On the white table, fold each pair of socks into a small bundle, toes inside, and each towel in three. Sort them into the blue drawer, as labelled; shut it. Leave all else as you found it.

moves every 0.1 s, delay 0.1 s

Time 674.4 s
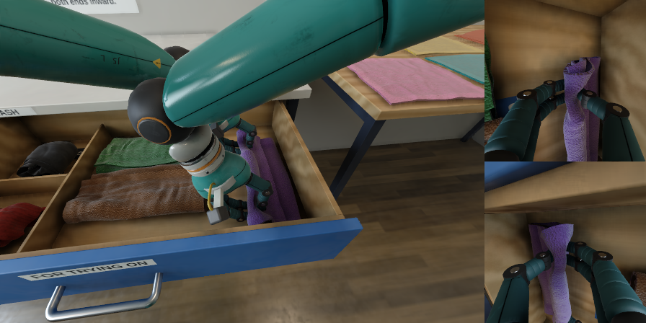C546 R506583300543590501411543489005t500481645i512503646m488503645e544493288 L502582344541588523591458500008t500522645i512496645m488498645e438497276 E494546

R492502499500500503500 L492503500500499503500
R495501499
hold
L500500500
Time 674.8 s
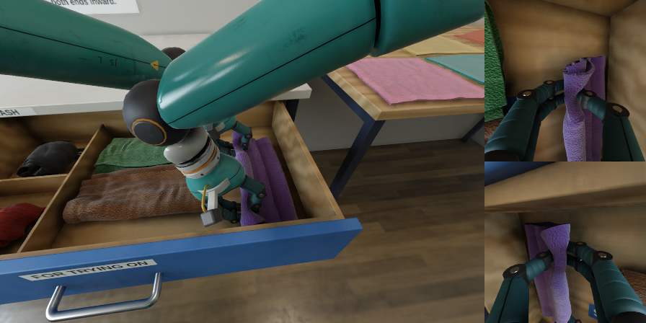C546 R504584300541591501410541488005t500481645i512503646m488503645e543493288 L499583344538589523592460501008t500522645i512496645m488498645e438497276 E494546

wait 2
R499500500500501501500 Lm500515492
R498500500500501502500t500513494i500495496m500497497 L499499501500500501500t500485494i500503497m500504497
R498499500500500502500t500495500i500517501m500518502 L498499500500500502500t500502499i500483501m500482501
R498499499500500502500t500482501i500527501m500527502 L497499500500500502500t500515500i500469501m500467501
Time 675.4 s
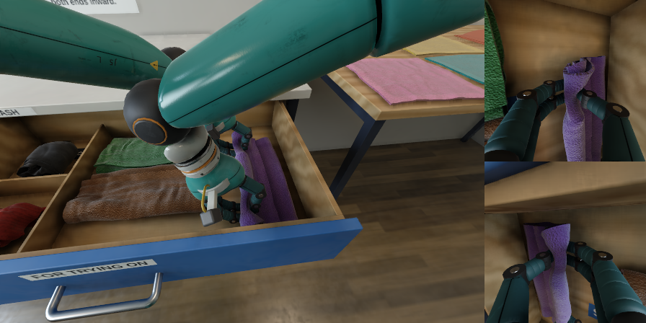C546 R504584300540592501409539489006t500481645i512505646m488504645e544493288 L499583344537590523592461501009t500522645i512494645m488497645e438496276 E494546

R498499500500500502500t500479501i500525501m500526502 L497500500500499502500t500518500i500471501m500468501
R497499501500501503500i500524500m500524500 L498500500500499503500t500516501i500477500m500475500
R497499501499501503500t500493500i500513500m500513500 L498499499500500503500t500507500i500490500m500489500
R497499500499500503500t500499500 L497499499499500503500t500501500i500497500m500497500
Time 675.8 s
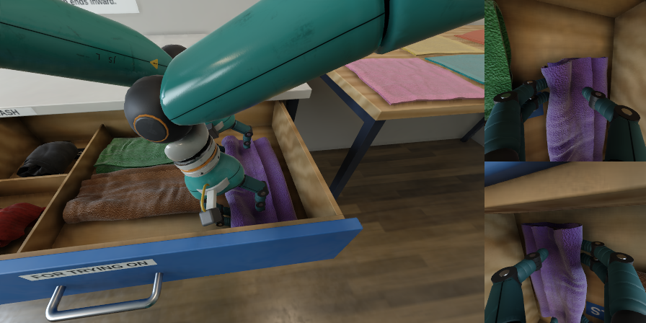C546 R502583300536593500407535489057t500461646i512535647m488535647e545492288 L498582344533591523594465502059t500539645i512463647m488463646e438494277 E494546

R497500500500500503500i500502500 L496500499499499503500
R496500500500500503500 L497499499500499503500
R496499500500500504500 L497499499500499503500
R496499500500500504500 L496499500500499503500
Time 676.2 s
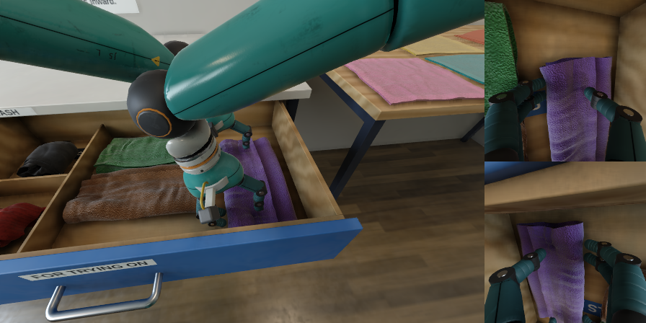C546 R501583300531595500405531489058t500462646i512537647m488537647e547492289 L496582344529593523595470504059t500538645i512463647m488463646e438493278 E494546

R497499500500501503500 L497499500500500503500
R497499500499501503500 L497499500499500503500
R497499500499500503500 L497500499499499503500
R497500499500500503500 L497500499500499503500
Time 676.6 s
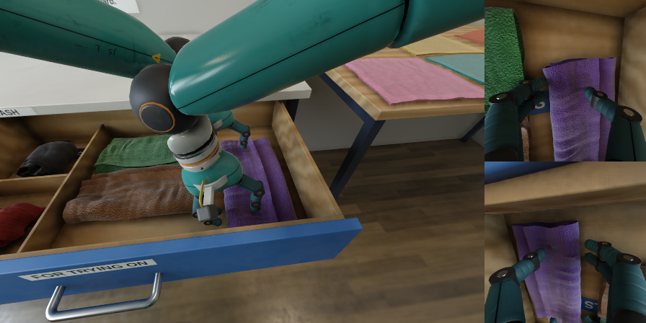C546 R499583300527596499404527490058t500462646i512537647m488537647e548492289 L494582344525594523596473504059t500538645i512463647m488463646e439492278 E494546

R497500499500500502500
R497500500500500502500 L498499500500500502500
R498500500500500502500 L497499500
R499499500500500502500 L498499500500499502500
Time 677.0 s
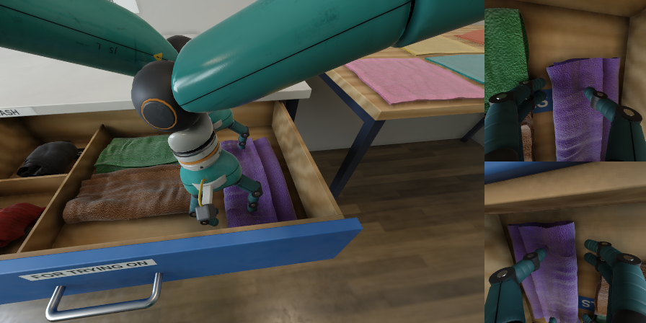C546 R498583300524597499403523489058t500462646i512537647m488537647e549492289 L493582343522595523597477505059t500538645i512463647m488463646e439491279 E494546

hold
hold
hold
R500492500 L500493500499500500500t500492500i500508500m500508500
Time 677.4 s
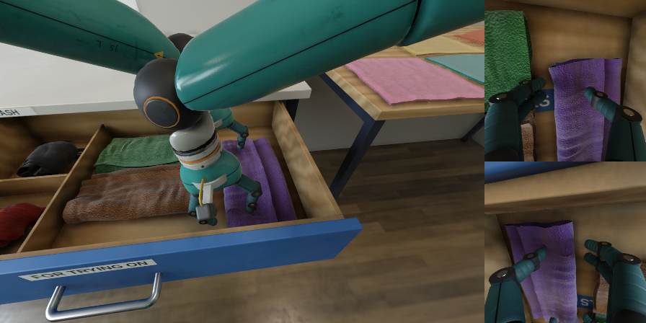C546 R498582300522597499403522489058t500462646i512537647m488537647e550492290 L493582343520595523597478506059t500538645i512463647m488463646e439490279 E494546

R500484500499500501500 L500484500498500501500t500488500i500512500m500512500
R500480501 L500479500t500488500i500512500m500512500
R501480501500500501500 L501481499499500502500t500488500i500512500m500512500
R501479500500500502500 L500481499498500502500t500488500i500512500m500512500
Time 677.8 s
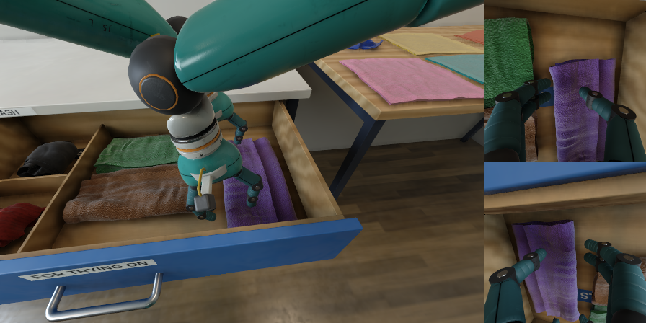C546 R498575300521598499403521489058t500462646i512537647m488537647e553488292 L493574343518596521598480506034t500525645i512475647m488475647e437485280 E494546

R501479500 L500479499t500497499i500503499m500502499
R502479501499500501500e507484505 L500479499498500501500t500490497i500509498m500508498
R502478501499500502500 L499478499498500502500t500498500i500502500m500502500
R504476501500500503500 L498477498498499503500t500491497i500508498m500508498
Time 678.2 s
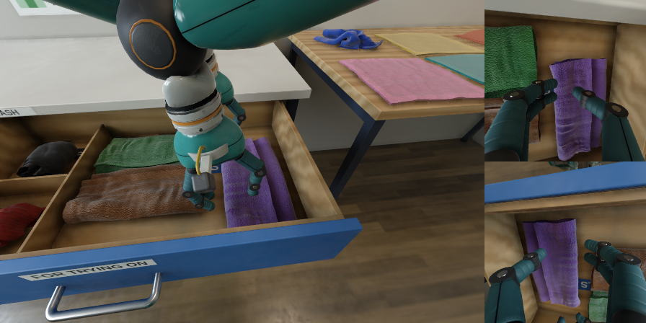C546 R498567300519598498402518489058t500462646i512537647m488537647e557481294 L493567343517597519598482507018t500517644i512482646m488482646e435479282 E494546

R507475501500500503500 L497476497498499503500t500501502i500501501m500500501
R513474502500500503500 L492474495497500503500t500497499i500503499m500503499
R518473503501500504500 L488473493497500504500t500491497i500508498m500508498
R523474503501500504500 L484473491497499504500t500500501i500501500m500500501
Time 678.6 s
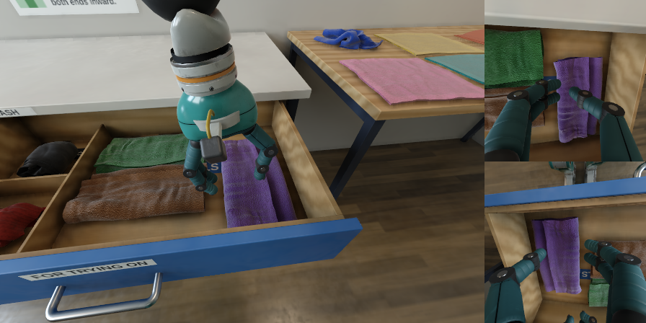C546 R502556301514599499401513489058t500462646i512537647m488537647e567475295 L490556341512598516599487508012t500514644i512486646m488485645e432470282 E494546

R526475504501500504500 L482475488497499504500t500496499i500504499m500503499
R528477504500500504500 L479479487497499504500t500507503i500495502m500496502
R527479504500500504500 L478483486497500504500
R526483505500500503500 L477488483497500503500
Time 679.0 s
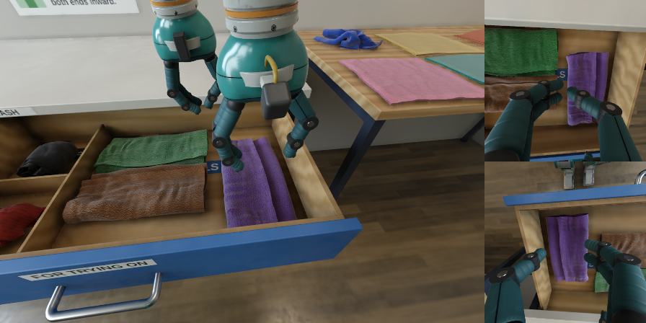C546 R513545302507600500401507489058t500462646i512537647m488537647e583468294 L481546335506599512599493510008t500512644i512488645m488487645e424462281 E494546

R524485505500500502500e527486493 L475492481498500502500
R523487505 L472495478
R523489506499500501500 L471495476499500501500
R524490507499500502500 L471495473499500502500e472485486
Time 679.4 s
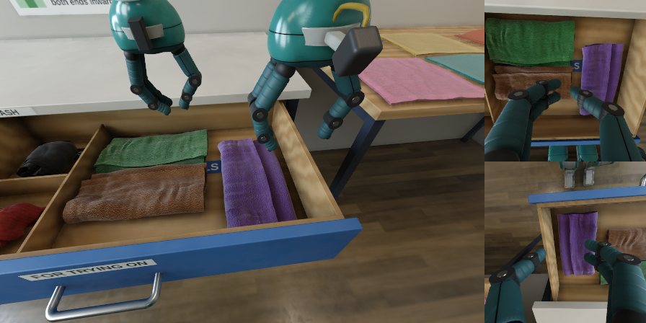C546 R524538304504600500401504489058t500462646i512537647m488537647e594463291 L470542326503599510599496510014t500516645i512485646m488485646e411457276 E494546

R523491506 L472496472499500502500
R521492505500500501500 L475497472
R519493506500500501500 L478498472499499501500
R517494505500500501500 L484499474499500502500
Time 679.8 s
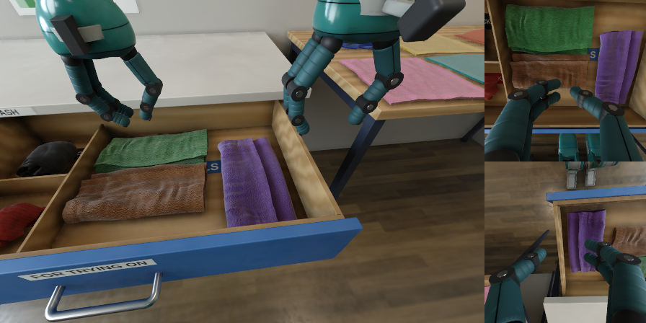C546 R533534307501600500401501489058t500462646i512537647m488537647e603460286 L458541314501600509599498510014t500516645i512485646m488485646e400452269 E494546

R516494504 L489499475
R514495504 L492500475500500501500
R512495504 L493502475
R510496503 L495503476501500500500
